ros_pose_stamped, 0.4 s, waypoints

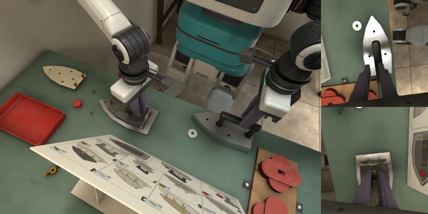R 431 -81 56, 0 0 -100, 99 -11 0, 15. L 327 211 121, 0 0 -100, -99 -14 0, 21. Base. Camera 666 118 580, -46 -24 -86, -52 85 4
right_pose: {position: {x: 0.4309, y: -0.0805, z: 0.0562}, orientation: {x: -0.746, y: -0.666, z: 0.000, w: 0.001}}
right_gripper: {position: 0.0154}
left_pose: {position: {x: 0.3273, y: 0.2108, z: 0.1211}, orientation: {x: 0.754, y: -0.657, z: 0.000, w: 0.001}}
left_gripper: {position: 0.0206}
base: {forward: 0.0000, left: 0.0000, turn_left: 0.000}

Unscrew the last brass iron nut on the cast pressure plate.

right_pose: {position: {x: 0.4308, y: -0.0808, z: 0.0515}, orientation: {x: -0.801, y: -0.598, z: 0.000, w: 0.001}}
left_pose: {position: {x: 0.3273, y: 0.2107, z: 0.1214}, orientation: {x: 0.754, y: -0.657, z: 0.000, w: 0.001}}
